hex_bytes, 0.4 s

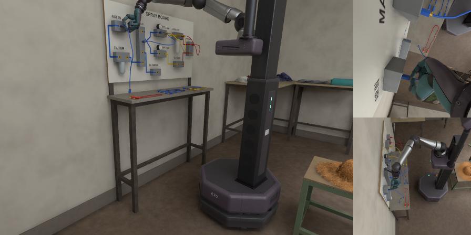R -324 -200 1348, -82 37 -44, 34 93 15, 0, tips 14 38 107, 19 53 109, 6 45 63, -10 43 56, -22 42 51. Base. Camera 996, 0 25 97, 100 -2 0

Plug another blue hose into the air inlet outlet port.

800800800800800800FFF800800800800800800800800800800800800800800800800800800
